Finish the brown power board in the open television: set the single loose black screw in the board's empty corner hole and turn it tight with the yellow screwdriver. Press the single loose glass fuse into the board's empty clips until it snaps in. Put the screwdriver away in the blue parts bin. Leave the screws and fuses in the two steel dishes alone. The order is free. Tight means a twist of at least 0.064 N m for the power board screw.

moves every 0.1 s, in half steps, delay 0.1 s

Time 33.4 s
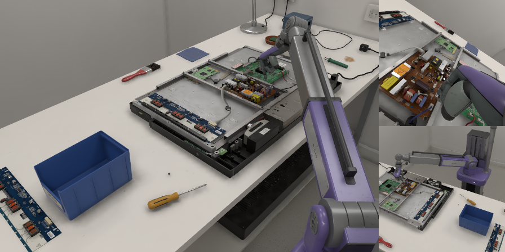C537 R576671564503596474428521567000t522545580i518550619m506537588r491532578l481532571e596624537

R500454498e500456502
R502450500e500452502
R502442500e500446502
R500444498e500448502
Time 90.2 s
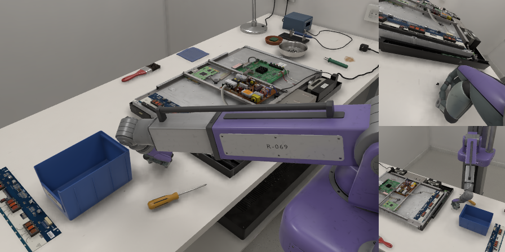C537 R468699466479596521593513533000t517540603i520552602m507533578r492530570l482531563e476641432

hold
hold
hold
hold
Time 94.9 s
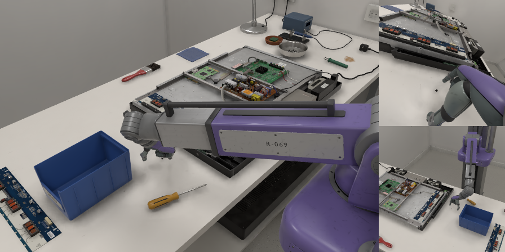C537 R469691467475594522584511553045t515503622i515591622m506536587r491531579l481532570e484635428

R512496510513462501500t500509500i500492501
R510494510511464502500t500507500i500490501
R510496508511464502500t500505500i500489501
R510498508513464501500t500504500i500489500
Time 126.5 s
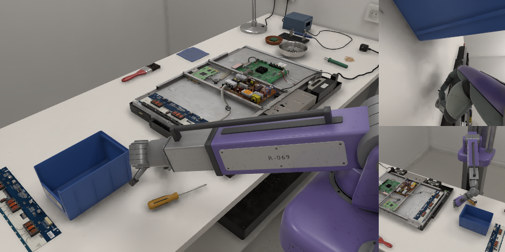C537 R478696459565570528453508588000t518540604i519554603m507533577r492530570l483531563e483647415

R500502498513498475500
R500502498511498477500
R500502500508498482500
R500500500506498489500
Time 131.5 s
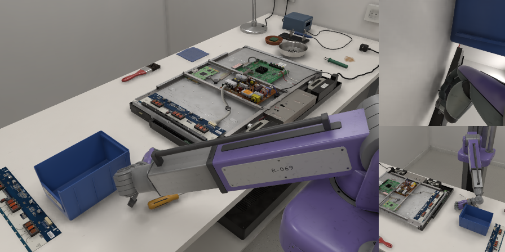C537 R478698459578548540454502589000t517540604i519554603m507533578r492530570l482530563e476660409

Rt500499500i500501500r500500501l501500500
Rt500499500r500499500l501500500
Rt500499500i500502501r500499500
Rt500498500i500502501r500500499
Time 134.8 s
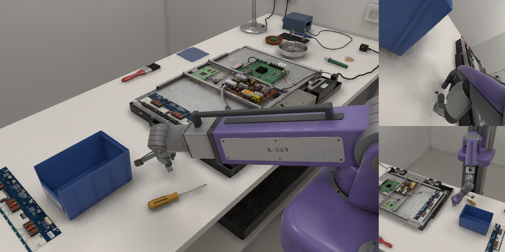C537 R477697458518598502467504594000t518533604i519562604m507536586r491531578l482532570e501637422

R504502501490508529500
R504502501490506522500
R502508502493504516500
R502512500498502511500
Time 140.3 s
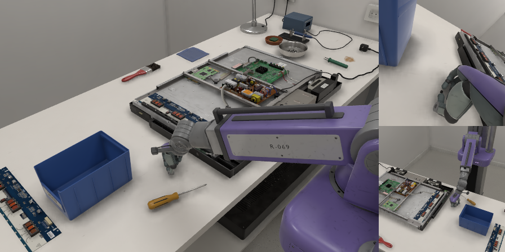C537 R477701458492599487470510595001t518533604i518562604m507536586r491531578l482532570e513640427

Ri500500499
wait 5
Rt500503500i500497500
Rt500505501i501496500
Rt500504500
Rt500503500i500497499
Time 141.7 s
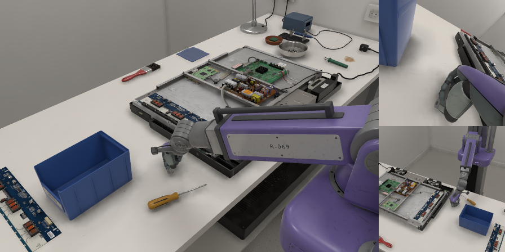C537 R477701458492599487470510595000t518538604i519557603m506536587r491531578l482532570e513640427

Rt500504498i500496498m500499497r500499497l501500498
Rt500501500i500501500m501500500r499500500l500501501
Rt500499501m500500501r500500501
Rm500501502
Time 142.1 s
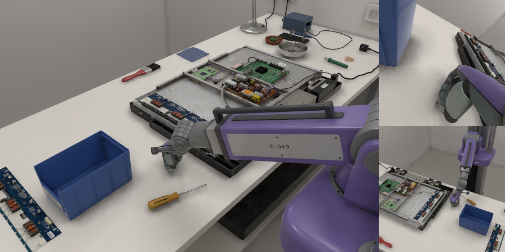C537 R477701458492599487470510595000t518539604i519557603m507536586r491531578l481532570e513640427

Rt500499501l501500501
hold
hold
hold
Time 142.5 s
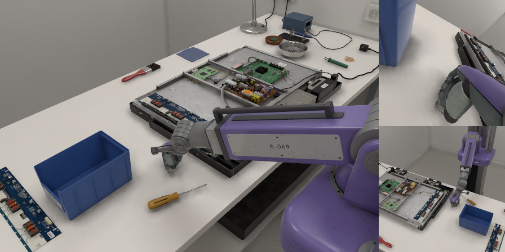C537 R477701458492599487470510595000t518538604i519558603m506537587r492531579l482532571e513640427

hold
hold
hold
hold
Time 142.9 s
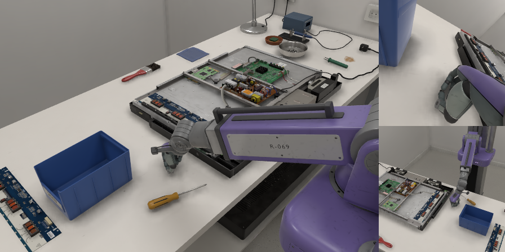C537 R477701458492599487470510595000t518538604i519558603m506537587r492531579l482532571e513640427

hold
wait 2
Rt500497500i499503501
Rt500495500i499505501
Ri499504501
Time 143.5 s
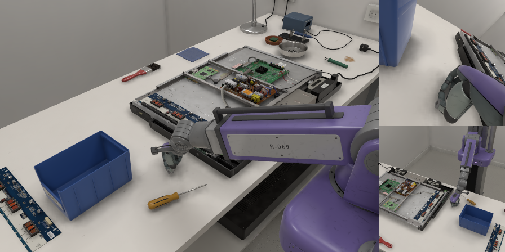C537 R477701458492599487470510595000t518537604i519559604m506537587r492531579l482532571e513640427

hold
hold
hold
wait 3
R500498500499500494500
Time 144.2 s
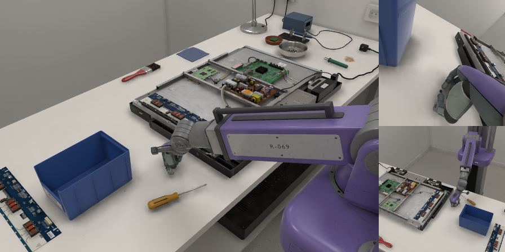C537 R477701458492599487470510595001t518533604i518562604m506537587r492531579l482532571e513640427

R500496500499500488500
R498494500500500482500
R498494500500500480500
R498496500500500480500
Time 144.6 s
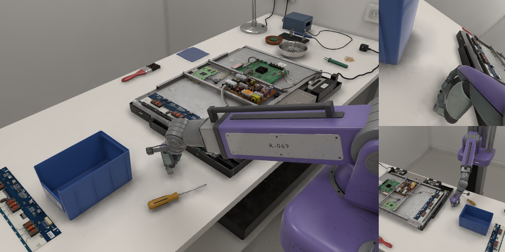C537 R477700458504599487471514595001t518533604i518562604m506537587r492531579l482532571e507638428

R498498500500500482500
R498498500499500486500
R500498502500500490500
hold
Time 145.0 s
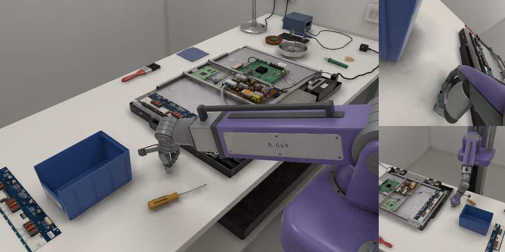C537 R477700458514598487473517595001t518533604i518562604m506537587r492531579l482532571e502638428

R502498500
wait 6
R500500500
hold
hold
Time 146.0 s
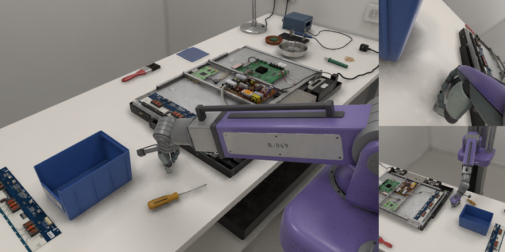C537 R477700458515598487473517595001t518533604i518562604m506537587r492531579l482532571e501638428

hold
hold
hold
hold
R502498502
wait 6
Rt500504500i501497500
Rt500505500i501495499
hold
Rt500503500i501495499
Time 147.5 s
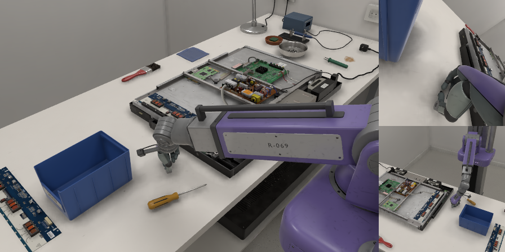C537 R477700458515598487473517595000t518537604i519558604m506537587r492531579l482532571e501638428

Ri501495499
Ri500496499
Rt500502499
Rt500500498i500499499r500500499
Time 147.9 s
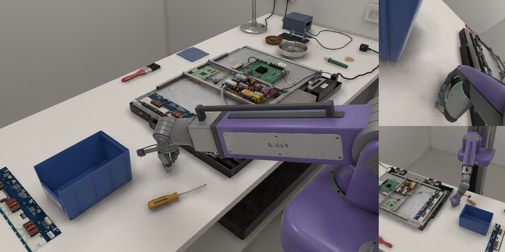C537 R477700458515598487473517595000t518538605i520554603m506537587r492531579l482532571e501638428

Rt500501497i500498498m500498496r500499496l501500497
Rt500501498l501499496
Rt500503499i500497499m500498496r500499496
Rm500498496r500499496l501499496
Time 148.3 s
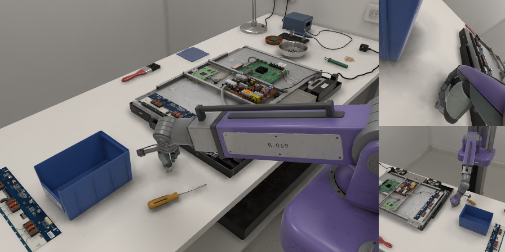C537 R477700458515598487473517595000t518538604i520554602m507535583r492530575l482531567e501638428

Rt500502499m500498496r500499496
Rm500499496r500499496l501500497
Rr500500497
Rr500500497
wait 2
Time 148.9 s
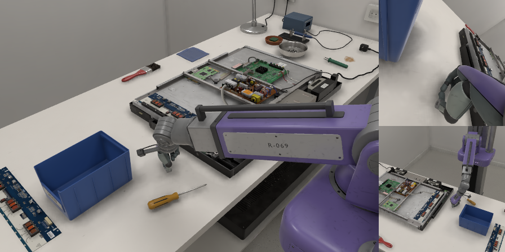C537 R477700458515598487473517595000t517538604i520553603m507534578r492530570l483531563e501638428

R502496502
R502494502
R502490500
R502488500
R502488500
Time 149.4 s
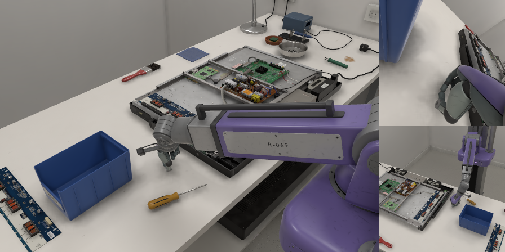C537 R477698458515598487473517595000t517538604i520553603m507534578r492530570l483531563e502637428

R502488502
R502490500
R502492500
hold
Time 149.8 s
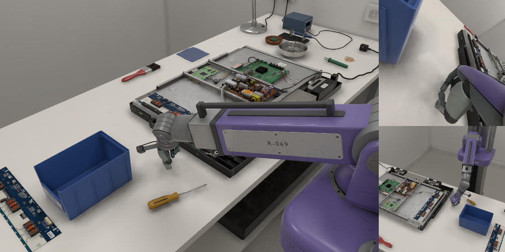C537 R477697458515598487473517595000t517538604i520553603m507534578r492530570l483531563e502635428

hold
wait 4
R505476503
R508454509
R514442519500508500500
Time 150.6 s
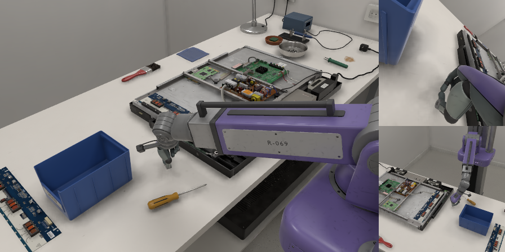C537 R477693459515598487473517595000t517538604i520553603m507534578r492530570l483531563e502631428

R521440530498520500500
R524446536498530500500
R524456538500534498500t501503498
R527460541500538498500m500500499
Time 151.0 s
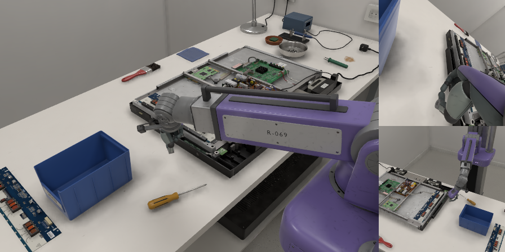C537 R481682465512598484488518598000t517538604i520553603m507534578r492530570l483531563e503622434

R530462545500538500500t500503498r500500498
R532464546498538500500
R535466548498538498500
R537472547500538498500
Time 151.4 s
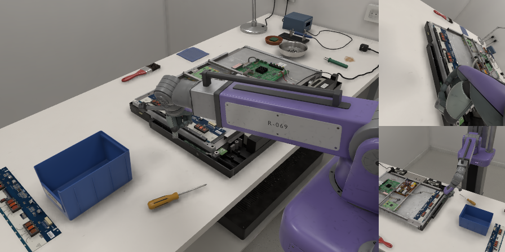C537 R487674474507598480516519597000t517538604i520553603m507534578r492530570l483531563e503616444

R537476547500538498500
R536480545500538498500
R538484545500538500500
R540488543500538500500
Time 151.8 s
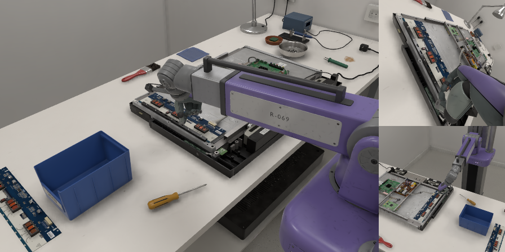C537 R495669485501597478546520587000t517538604i520553603m507534578r492530570l483531563e505612454

R542492542498538500500
R542496542498538500500
R544498542500538500500
R543500540500538498500
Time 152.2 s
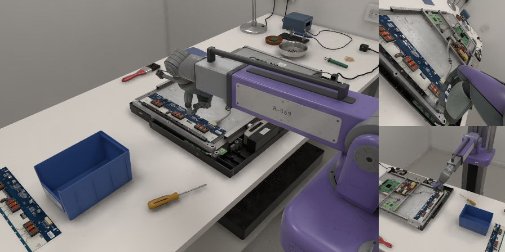C537 R503668493494597477566521572000t517538604i520553603m507534578r492530570l483531563e508611465

R545500539498540498500
R545500539498538500500
R547498537500538500500
R548498535500538500500
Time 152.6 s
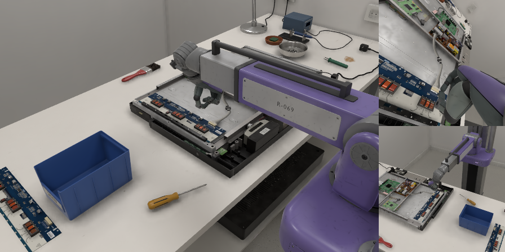C537 R512668502488597478584522550000t517538604i520553603m507534578r492530570l483531563e513611477

R549498537500538500500
R548498535500538500500
R550500534500540500500
R550500532498538500500
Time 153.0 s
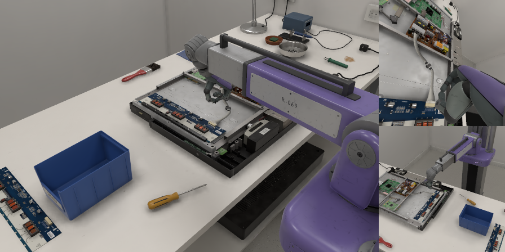C537 R522668509482597483594522524000t517538604i520553603m507534578r492530570l483531563e521611488

R552498532498538500500
R553498530500538500500
R553498530500538500500
R553500528500538500500
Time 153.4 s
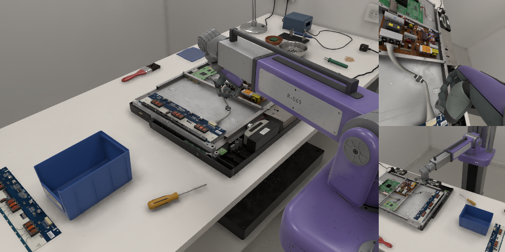C537 R532668516477597488597523497000t517538604i520553603m507534578r492530570l483531563e530611499

R555500527500538502500
R556498525500538502500
R556498525500538500500
R552500524500538500500
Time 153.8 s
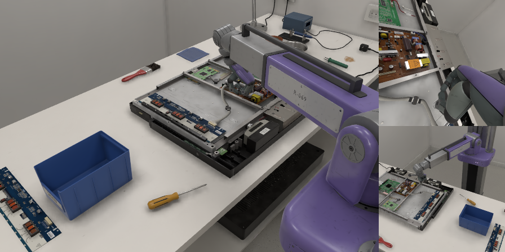C537 R544668523473596495592524469000t517538604i520553603m507534578r492530570l483531563e541611508

R549502520500538500500
R546506517500538500500
R540512516500536502500
R536522515500526502500
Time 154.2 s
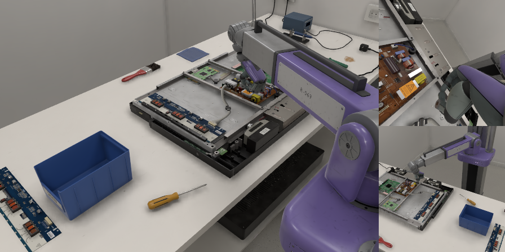C537 R554670527473596502580524445000t517538604i520553603m507534578r492530570l483531563e552613515

R534532513500514500500
R522536508500506500500
R509534504
R502520500
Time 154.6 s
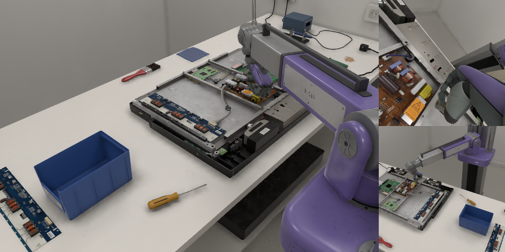C537 R560677530472596505573525437000t517538604i520553603m507534578r492530570l483531563e557619518

hold
R502498498
hold
hold
hold
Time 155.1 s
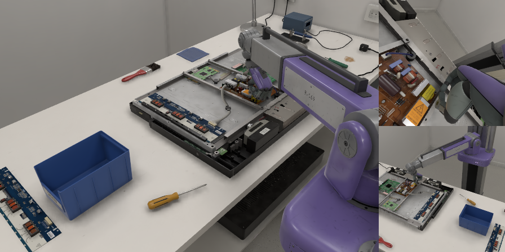C537 R560678530472596505574525437000t517538604i520553603m507534578r492530570l483531563e557620518

R500498498
hold
hold
R500498498
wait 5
R502504498
R502510498502500500500
R502512498
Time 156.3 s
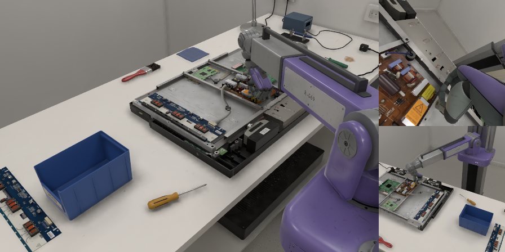C537 R559679530472596505574525437000t517538604i520553603m507534578r492530570l483531563e557621517

R501512496
R502512498
R500510498
R500508500
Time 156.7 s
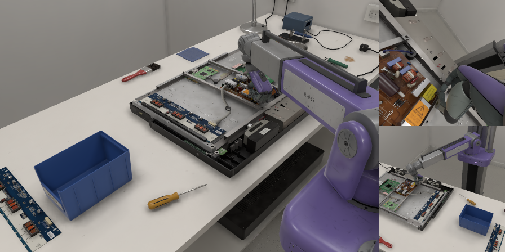C537 R560682529473596506574525437000t517538604i520553603m507534578r492530570l483531563e557623517

hold
hold
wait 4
R502500498
R502504498
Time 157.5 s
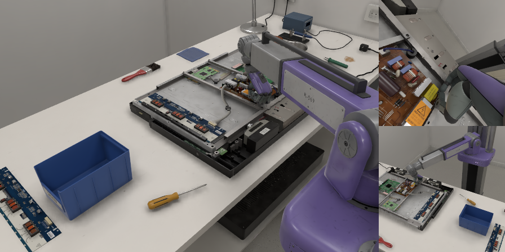C537 R560683529473596506574525437000t517538604i520553603m507534578r492530570l483531563e557624517

R502504498
R502504498
hold
R500502498
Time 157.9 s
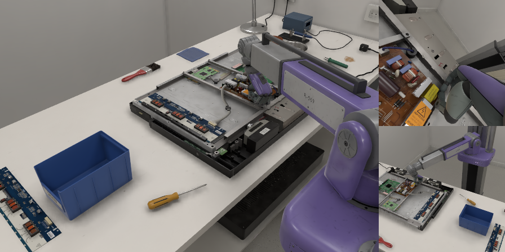C537 R560684529473596506574525437000t517538604i520553603m507534578r492530570l483531563e557625516

hold
hold
R502498500
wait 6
R500500500500502500500
hold
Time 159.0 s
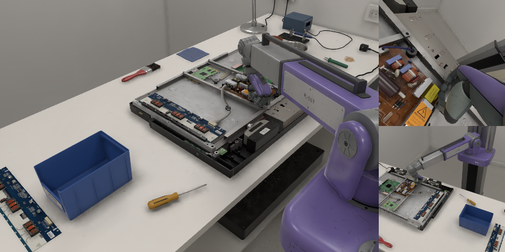C537 R560684529473596506573525437000t517538604i520553603m507534578r492530570l483531563e557625517

R500500500498500500500
R502500498
R502502498500500500500
hold
